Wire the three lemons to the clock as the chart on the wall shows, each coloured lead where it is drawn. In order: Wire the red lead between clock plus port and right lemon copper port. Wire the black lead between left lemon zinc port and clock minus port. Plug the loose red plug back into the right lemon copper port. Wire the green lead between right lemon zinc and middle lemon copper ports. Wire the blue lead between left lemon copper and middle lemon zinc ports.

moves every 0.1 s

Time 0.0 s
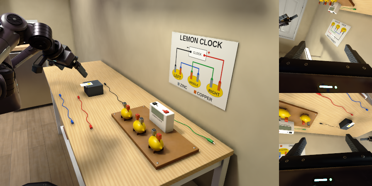C523 R432559452520573565410486542110e394548346 L392568564581507441552540576110e277595566

R499500499 L499499499
R499498499 L499497499
R499493499e501493500 L499493499e500493500
R499487499e500486500 L499487499e500486500
R499481499e500481500 L499481499e500481500
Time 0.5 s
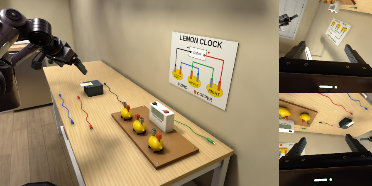C523 R432555452520573565410486542110e394545346 L392564564581507441552540576110e277592566

R499476499e503479501 L499477499e501479501
R499474499e506477502 L499473499e502477502
R499476499e504477501 L499475499e501477502
R500478499e501478501 L499478499e500478501
R499479499e501479500 L499480499e500480500
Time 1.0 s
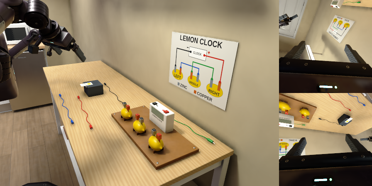C523 R432542452520573565410486542110e395533347 L392550564581507441552540576110e277580567

R499479499e501480500 L499479499e500479500
R499480500e501479500 L499479499e500479500
R499480500e500479500 L499480499e500479500
R499479499e501479500 L499479499e501479501
R499479499e500480500 L499479499e501479501
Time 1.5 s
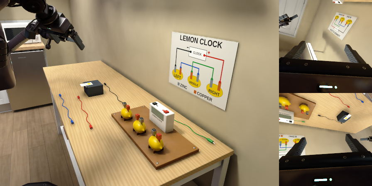C523 R432530452520573565410486542110e395521347 L392539564581507441552540576110e277569567

R499480499e501480500 L499480499e500480500
R499480499e501480500 L499479499e500479500
R499479499e501479500 L499479499e501479501
R499482499e499480500 L499482499e500480500
R499488499e496484499 L499488499e499483499
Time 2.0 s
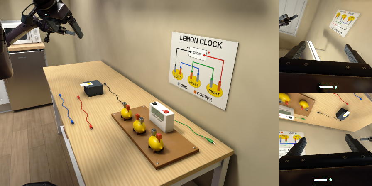C523 R432520453520573565410486542110e394510347 L392529564581507441552540576110e277558567

R499494499e497491499 L499494499e500491499
Re500497500
hold
hold
hold
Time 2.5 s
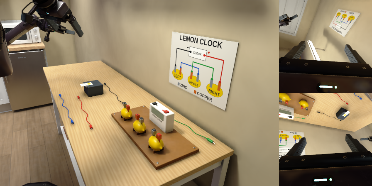C523 R432519453520573565410486542110e393508346 L392528564581507441552540576110e277556566

hold
B495502498
B486506493
B474512487
B463517481
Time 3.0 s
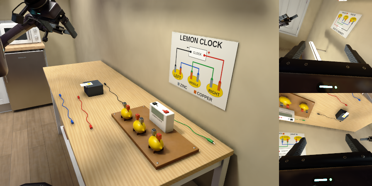C523 R425520448521573565412486545110e384508343 L388528561579508439554540574110e273556566

B455521477
B449524475
B445525473
B444526472
B446526472
